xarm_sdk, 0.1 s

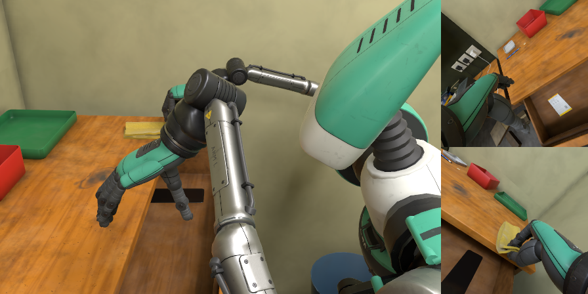R 598 -445 196, 39 4 -92, 92 6 39, 2, tips 14 32 125, 23 48 125, 6 49 126, -9 40 61, -21 40 55. L 547 84 286, 0 0 -100, -100 0 0, 96, tips 15 12 123, 21 -106 124, 4 -106 125, -13 -107 122, -28 -104 102. Camera 405 631 684, 5 -89 -46, -100 -6 0
right.set_servo_cartesian([598.5, -444.7, 195.6, 156.9, -0.7, 93.9])
right.set_gripper_position(15)
right.move_thumb(14.3, 31.6, 124.9)
right.move_index(22.8, 47.6, 124.7)
right.move_middle(5.7, 48.8, 125.7)
right.move_ring(-9.5, 40.0, 61.0)
right.move_little(-21.2, 39.7, 54.7)
left.set_servo_cartesian([547.5, 83.8, 286.3, -180.0, 0.2, -89.9])
left.set_gripper_position(850)
left.move_thumb(15.1, 12.0, 123.1)
left.move_index(21.1, -105.7, 124.2)
left.move_middle(4.0, -106.3, 125.3)
left.move_ring(-12.5, -106.9, 121.6)
left.move_little(-28.1, -104.4, 102.2)

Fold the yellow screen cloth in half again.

right.set_servo_cartesian([603.4, -444.6, 202.2, 165.9, -0.8, 93.3])
right.set_gripper_position(0)
right.move_thumb(15.8, 47.0, 120.7)
right.move_index(21.8, 42.6, 122.7)
right.move_middle(5.2, 41.7, 122.1)
right.move_ring(-9.5, 40.0, 58.0)
right.move_little(-21.2, 40.7, 52.7)
left.set_servo_cartesian([547.5, 84.0, 286.1, -180.0, 0.2, -89.9])
